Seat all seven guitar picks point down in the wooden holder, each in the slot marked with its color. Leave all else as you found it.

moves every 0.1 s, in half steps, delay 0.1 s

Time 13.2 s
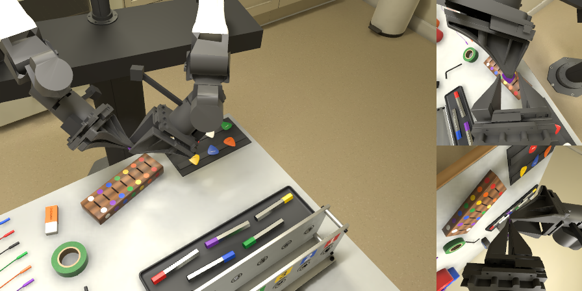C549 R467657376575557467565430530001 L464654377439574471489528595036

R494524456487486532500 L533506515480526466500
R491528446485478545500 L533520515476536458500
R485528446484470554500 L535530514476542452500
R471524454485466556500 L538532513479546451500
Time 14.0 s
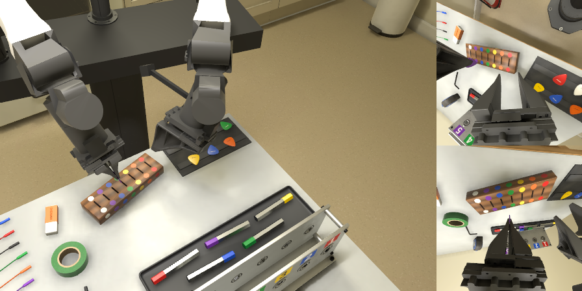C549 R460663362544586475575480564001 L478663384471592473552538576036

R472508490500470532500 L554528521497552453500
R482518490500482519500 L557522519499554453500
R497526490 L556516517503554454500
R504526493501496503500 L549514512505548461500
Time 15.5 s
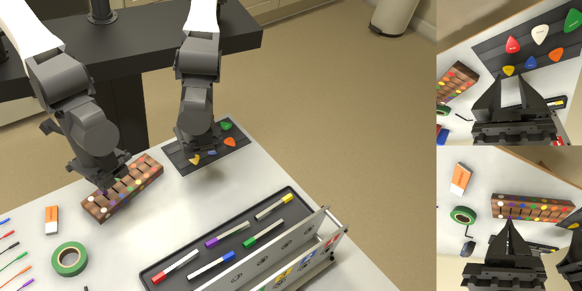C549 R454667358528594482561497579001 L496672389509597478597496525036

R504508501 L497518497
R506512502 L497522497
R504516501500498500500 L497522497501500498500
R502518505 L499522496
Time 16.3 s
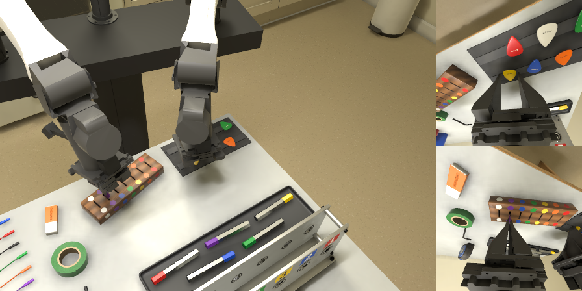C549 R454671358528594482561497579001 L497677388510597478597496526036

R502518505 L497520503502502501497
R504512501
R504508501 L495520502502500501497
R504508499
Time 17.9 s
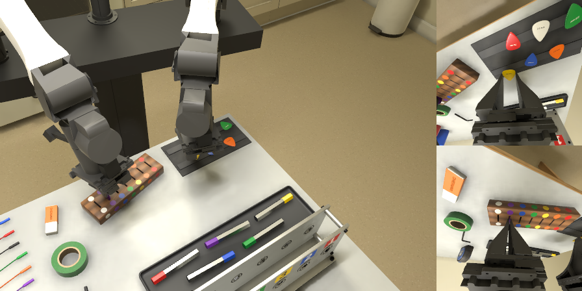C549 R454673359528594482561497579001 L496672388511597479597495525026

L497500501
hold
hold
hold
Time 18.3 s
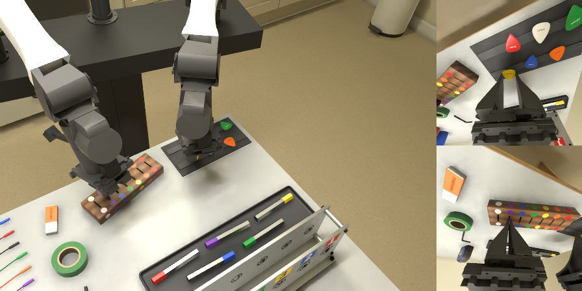C549 R454673359528594482561497579001 L496673388510597479597495525026

hold
hold
hold
R504508501500500500513
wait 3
R504506501 L496492499499500502500
R501502503 L496484499499496504500
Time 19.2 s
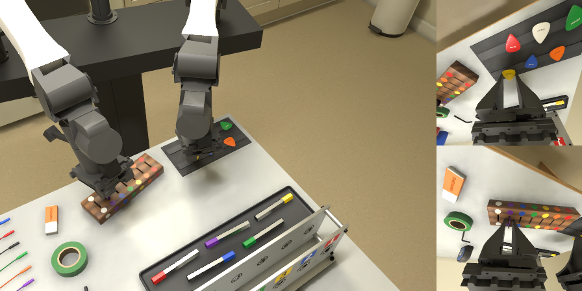C549 R454673359528594482561497579014 L497673388510597479597495525026

R499492504 L486478497497488509500
R496478507 L480480497496474518500
R502462511499504496500 L473480497497460528500
R516454520498512487500 L469478498497448539500
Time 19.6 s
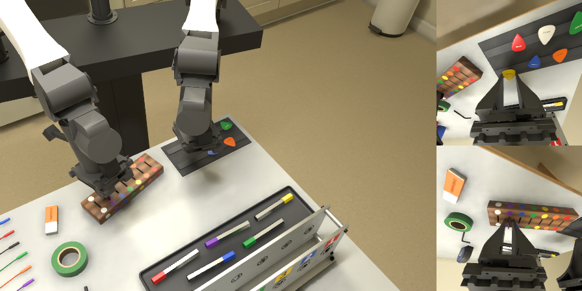C549 R453671360527595482561497579014 L494670388505598479593504537026

R533454526500524477500 L467476497498442544500
R555458538500536462500 L470472496499440546500
R569460551503544453500 L472470495501440547500
R570456566510544446500 L475468494505440548500
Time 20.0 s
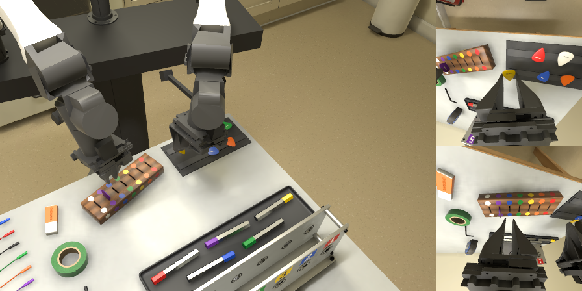C549 R461664365541588476573485566014 L488666387484596477568528568026

R564450573515540444500 L479466495509442547500
R555448576519538443500 L480462495511444548500
R541454571519532450500 L486458497513446549500
R531468557517522462500 L489458501515448548500
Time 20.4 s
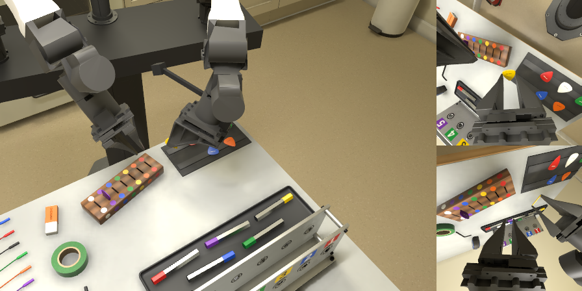C549 R473655379563571470576450542014 L483661387464589473525537589026

R523484539513512475500 L489464501515456543500
R518498521506506487500 L486478497514466534500
R513502511 L487490495509480522500
L489500496505490510500
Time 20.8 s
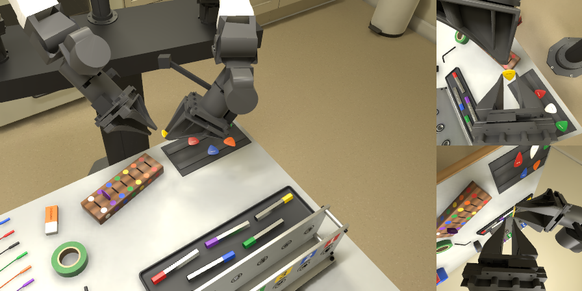C549 R477653386571563469571437532014 L481656386449581470491529595026

L494502498
hold
hold
hold
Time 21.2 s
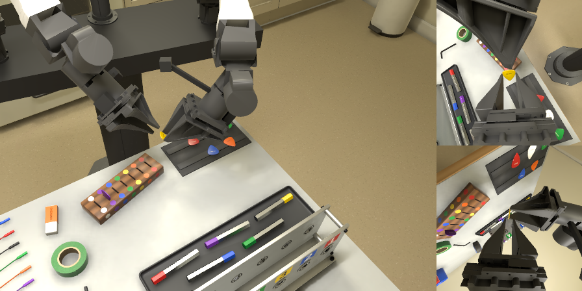C549 R478652386571563469570436532014 L480657386448580470487527595026

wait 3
R506506502501500498500
R511510504
R516516503
R518522502
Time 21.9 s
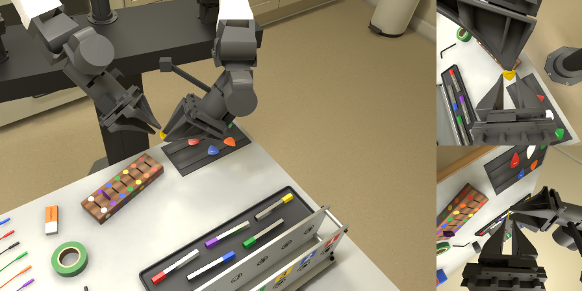C549 R480654386572562469570436532014 L480657386448580470487527595026

R518520502
R515514501501498498486
R511506499
hold
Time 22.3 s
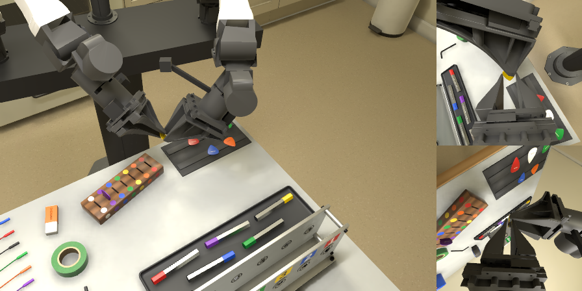C549 R482657387572563470570436532001 L480657386449580470487528595026

hold
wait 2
L496494501499500502510
hold
L496496501
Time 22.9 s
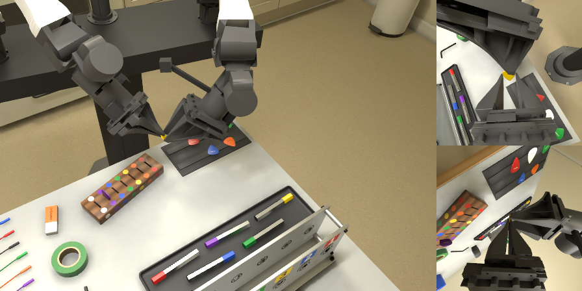C549 R482657386572563469570436532001 L480657386448580470487527595036

hold
R504500499 L497492501
R503500499500500500500 L506488502
R498502499 L512486508497504497500
R492506497499498504500 L521486512494510492500
R489512490495492513500 L528492512489522482500
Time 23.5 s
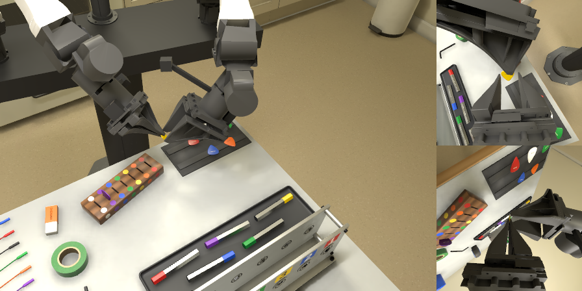C549 R481656386572562469570436531001 L481656387449580470488527595036

R484520478492486525500 L528504512484534471500
R480522466487480538500 L524516510481546464500
R474524459484472547500 L523530512483550463500
R467522461484464554500 L523538512486554461500
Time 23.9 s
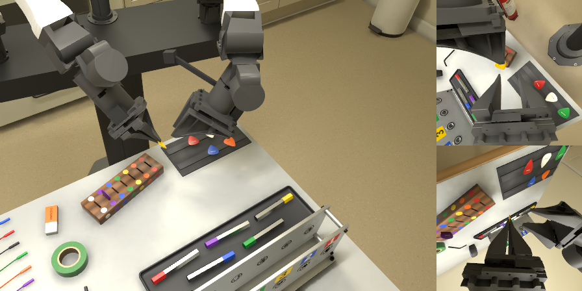C549 R478660381562573472576452543001 L486657389458587473519538591036

R455518466487458557500 L522538516488558460500
R446514473492458554500 L525534515488560460500
R443508481496458549500 L527528513491560463500
R450508485497462541500 L532524513493560464500
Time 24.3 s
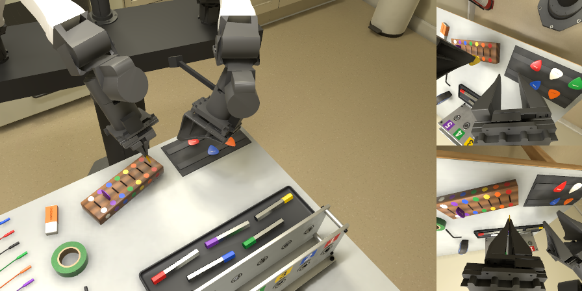C549 R470663375539590479572484567001 L491664392473594478561534572036

R464512488499472529500 L533524514495562465500
R480518489501484517500 L538522513497562465500
R495524490 L541522510499562466500
R503526492 L542516506503562467500
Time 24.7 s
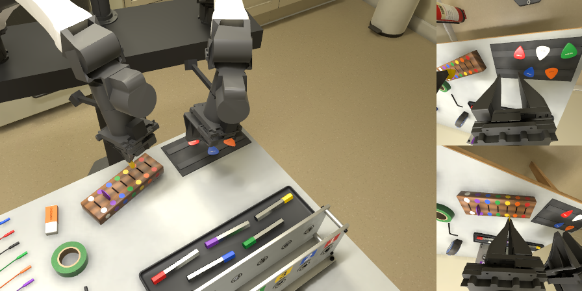C549 R464665373525595484561497579001 L498667394488598483591518538036

R504522493 L539510503505562468500
L534510499505554474500
R501508496 L526518498505542480500
L518524498505526487500
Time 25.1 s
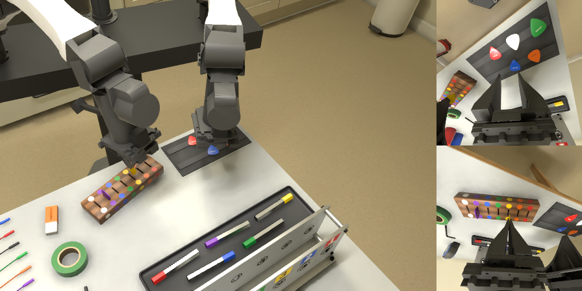C549 R465668373525596484561497579001 L506669395501599487600499501036

L508524496503514492500
L501518496
hold
hold
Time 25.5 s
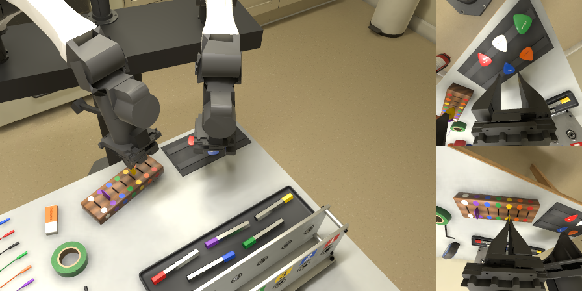C549 R465668373525596484561497579001 L507673394505599488600494492036

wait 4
R499506496 L499512502
R498508495 L499518502503502499500
R498510493 L497522503
R498514495499500502500 L499522502
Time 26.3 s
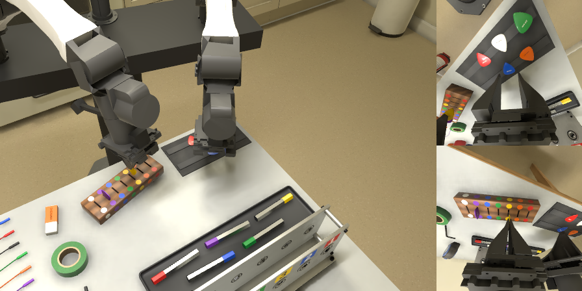C549 R465668372526595484561497579001 L508674394505599488599494492036

R497514497 L500524500
R497514497 L500526500
R499516497 L496522501
R499518497 L498518499502500501497
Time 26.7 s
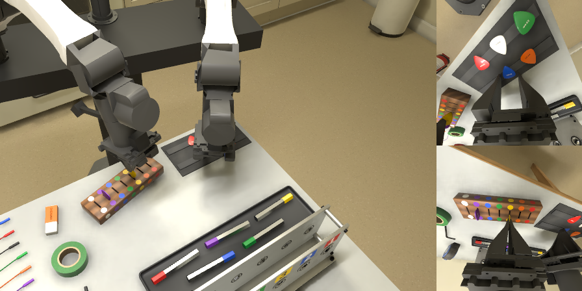C549 R464669372525595484561497579001 L507678394505599488599494492036

R498518499
R498520499 L497518501503502499497
R494518498
R497514497 L502518501503500499497
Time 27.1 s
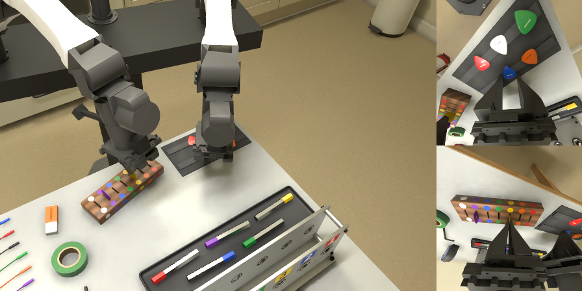C549 R464672372525596484561497579001 L507678394504599488599495491030

hold
R499512496 L499514504503500499497
L499500502
L499486502
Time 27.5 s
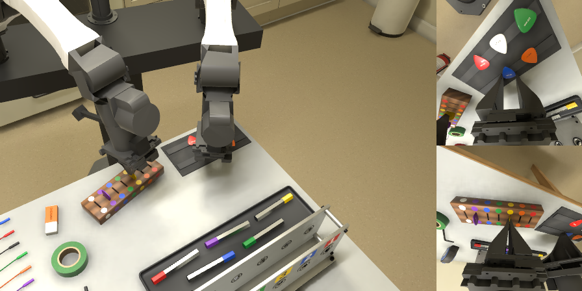C549 R464672372525596484561497579001 L507678393504599488600495492026

L503476503
L499474502
L497484501
hold
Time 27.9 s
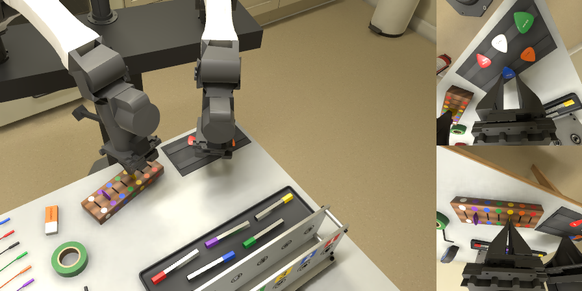C549 R464672372525596484561497579001 L507674394504599490599495491026

hold
hold
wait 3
R499512496500500500513
hold
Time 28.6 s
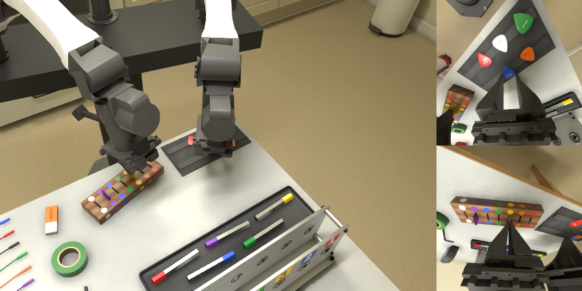C549 R464672372525596484561497579005 L507673394504599489600495491026

hold
hold
R498510499 L499492497498502499500
R497504501 L496486494497504501500
R495492502 L485478489493512508500
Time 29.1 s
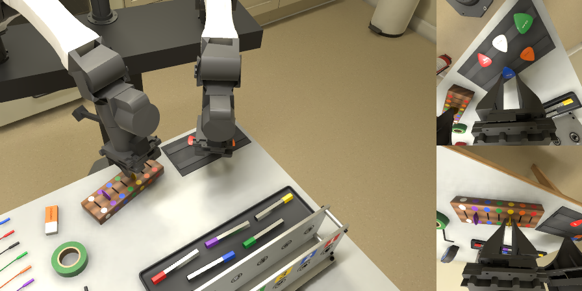C549 R465672372525595484561497579014 L507673394504599489599495491026

R492476504 L468474476487524519500
R493464508503504497500 L450474468480538529500
R495458509508508488500 L436474464471550535500
R504460514520514479500 L430472463465554535500
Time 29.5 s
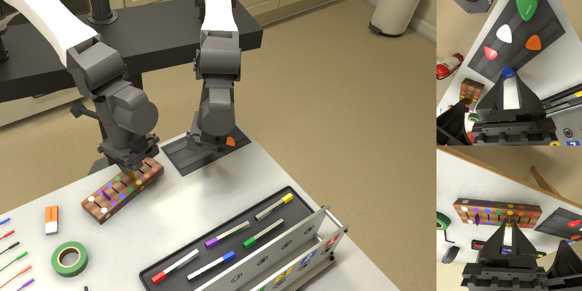C549 R463670373524596485562496578014 L502670390491598482597505477026

R508464513532522469500 L428468463461556533500
R512464508543530462500 L427462465457558532500
R513454506548532457500 L431456468454556531500
R511444504548530457500 L432450475452554528500
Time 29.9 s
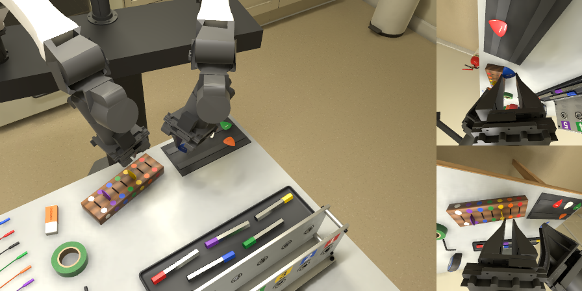C549 R465662376544590502569464563014 L486664383456584468575515436026

R508432503548528457500 L434446482451554526500
R506438502543522462500 L439450488455548521500
R508454503533516471500 L446462490464538517500
R509476505521510482500 L458478492475524512500
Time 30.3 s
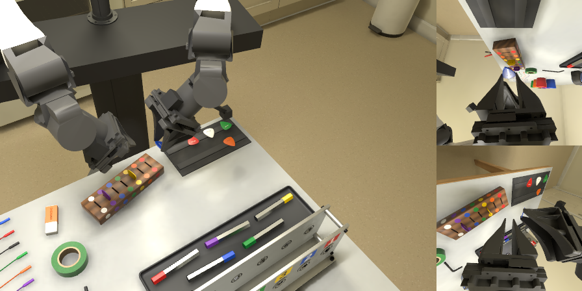C549 R467652377568571518563431534014 L474655379432564464548502412026

R509492503 L472492495487512506500
R507500504 L484498497
L491496497497502501500
hold
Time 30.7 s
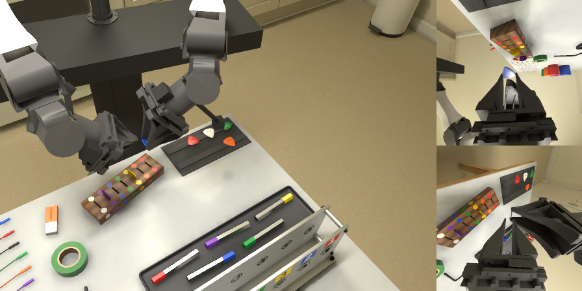C549 R468651378572566520561426528014 L470654378427558465541497409026

hold
R502496501
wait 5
R507496504503498499500
R512498508503496497500
R518504510503496497500
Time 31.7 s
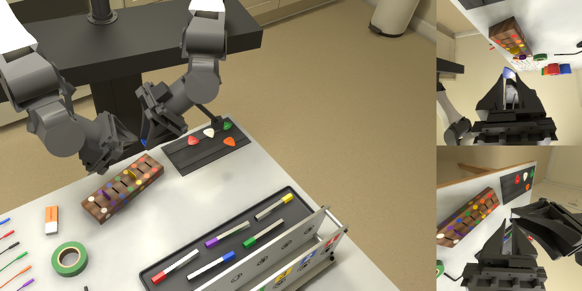C549 R469651378572566521560425528014 L470654378427558464541496409026

R520512511
R520516509503498499500
R515514507503498499486
hold
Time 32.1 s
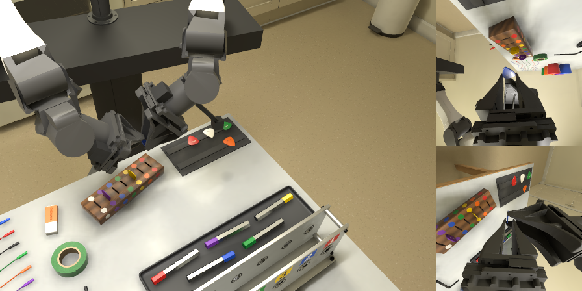C549 R472652380573565523559424528012 L470654378427558464541496409026

R506504502500500500500
hold
hold
hold
